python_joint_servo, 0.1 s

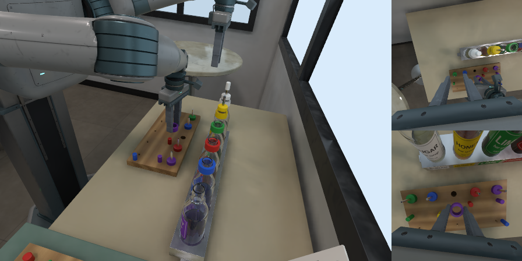R joints 95 -9 -108 99 -89 70 -67, 431 175 73, 0 0 -100, -9 -100 0, 39. L joints 115 57 -99 113 108 -96 65, 523 323 307, 0 0 -100, 15 -99 0, 40. Torso joints 703. Base. Camera 735 -447 559, -26 77 -59, 92 38 9
right.servo_j([1.659, -0.156, -1.888, 1.731, -1.545, 1.230, -1.177])
right.gripper.move(0.039)
left.servo_j([2.012, 0.993, -1.727, 1.980, 1.877, -1.673, 1.135])
left.gripper.move(0.040)
torso.move(0.703)
base.move(0.000, 0.000, 0.000)

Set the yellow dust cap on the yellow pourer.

right.servo_j([1.733, 0.007, -1.847, 1.808, -1.472, 1.270, -1.328])
right.gripper.move(0.029)
left.servo_j([2.003, 0.998, -1.722, 2.034, 1.876, -1.657, 1.140])
